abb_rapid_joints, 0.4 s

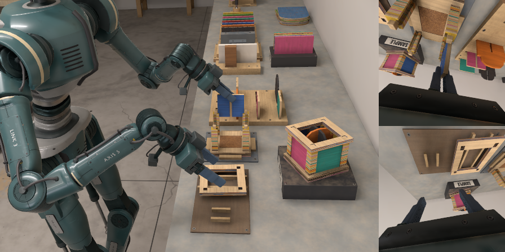R joints 30 38 -29 109 41 -71 14, 553 -197 131, 63 28 -73, -40 92 0, 82. L joints 25 22 -32 119 0 -94 45, 519 178 140, 72 12 -69, -17 98 0, 7. Torso joints 486. Base. Camera 759 -1009 758, -27 82 -51, 96 27 -6
T_ROB_R: MoveAbsJ [30.1,38.1,-28.7,109.0,40.7,-70.9,13.6], vmax, fine, tool0;
T_ROB_R: g_MoveTo 82.0;
T_ROB_L: MoveAbsJ [25.1,21.7,-32.1,119.0,0.1,-93.9,44.5], vmax, fine, tool0;
T_ROB_L: g_MoveTo 7.3;
Set_torso [485.5];
Set_base [0.0,0.0,0.0];

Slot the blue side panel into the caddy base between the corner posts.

T_ROB_L: MoveAbsJ [20.5,23.4,-34.3,115.4,-2.5,-85.9,47.8], vmax, fine, tool0;
T_ROB_L: g_MoveTo 0.3;
